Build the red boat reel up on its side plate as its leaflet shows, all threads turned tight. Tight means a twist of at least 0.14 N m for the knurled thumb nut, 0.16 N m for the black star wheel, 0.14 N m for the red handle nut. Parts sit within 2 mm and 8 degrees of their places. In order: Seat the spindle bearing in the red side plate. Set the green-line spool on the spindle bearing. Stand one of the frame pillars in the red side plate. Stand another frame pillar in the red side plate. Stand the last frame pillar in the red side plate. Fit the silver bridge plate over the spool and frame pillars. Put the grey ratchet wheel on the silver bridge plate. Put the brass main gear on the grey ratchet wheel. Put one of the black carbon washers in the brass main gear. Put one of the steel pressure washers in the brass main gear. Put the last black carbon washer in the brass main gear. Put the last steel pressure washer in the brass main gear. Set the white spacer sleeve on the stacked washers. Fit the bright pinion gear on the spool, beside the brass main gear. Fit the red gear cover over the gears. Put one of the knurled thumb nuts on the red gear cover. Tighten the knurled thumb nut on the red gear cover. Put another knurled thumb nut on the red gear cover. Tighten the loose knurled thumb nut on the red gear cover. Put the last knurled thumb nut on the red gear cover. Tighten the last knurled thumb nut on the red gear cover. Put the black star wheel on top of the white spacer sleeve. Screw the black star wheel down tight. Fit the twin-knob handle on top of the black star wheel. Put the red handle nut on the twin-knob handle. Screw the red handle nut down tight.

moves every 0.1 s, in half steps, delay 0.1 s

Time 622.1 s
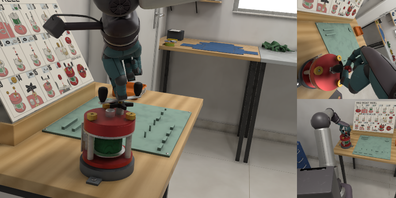C517 R490549411524597506477500597003t519534606i518559608m507545563r490543556l478542551e573477390

Rt504520487i504482488
Rt501509496i501492496
Rt500499500i500501500
Rt500497501i500503500
Rt500495501i500505500
Rt499493500i499507500m500499504r500499504l500499503
Rt499495499i499505499m500498507
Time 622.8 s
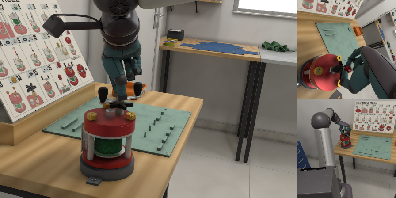C517 R490548411524597506477500597009t518530607i518563608m507545563r490543556l478542551e573477390

R501500501t499498499i499502499m500498507r500498507l501498506
Rt499497500i499503500m500500506l500499503
R504484501499502501500t498488503i498514504m500501504r500500503
R510464501499504501500t497485508i498515508m500501503r500500502l500500502
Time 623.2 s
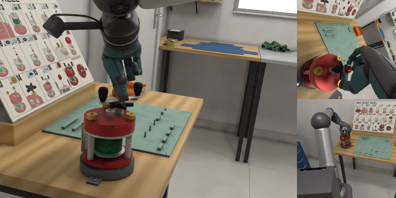C517 R490548411524597506477500597016t517525607i517568608m507543571r490541563l478540556e573477390

R520436500t497487507i498513507r500500502
R530416496
R538400493t499497502m500500501r500500502l501500502
R544394490r500499501
